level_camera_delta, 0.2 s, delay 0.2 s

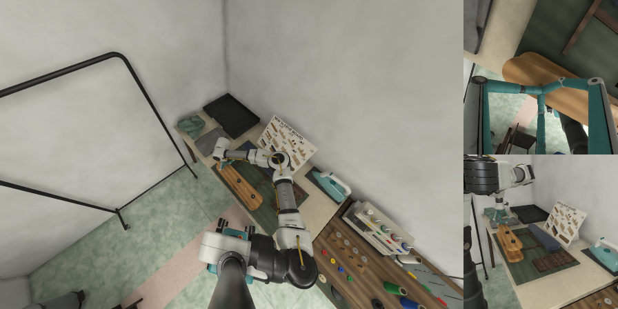R -58 1079 513, 0 100 0, 64 0 -77, 0, tips 0 -2 165, 4 3 165, -4 3 165. Base. Camera 1992, 0 87 49, 100 0 0

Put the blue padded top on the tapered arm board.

R500466500500500500507t500505494i490494493m510494493 B500500500
